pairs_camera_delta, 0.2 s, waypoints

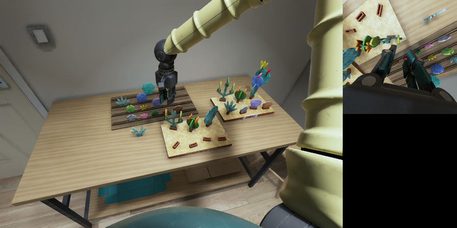R -20 -69 782, 0 70 71, -85 -38 38, 28. Base. Camera 701, 0 -70 -71

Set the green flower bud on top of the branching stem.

position x=-24 y=-10 z=+16 rotation rx=+0.5 ry=+6.3 rz=+6.4 | base forward=+0 left=+0 turn_left=+0.0
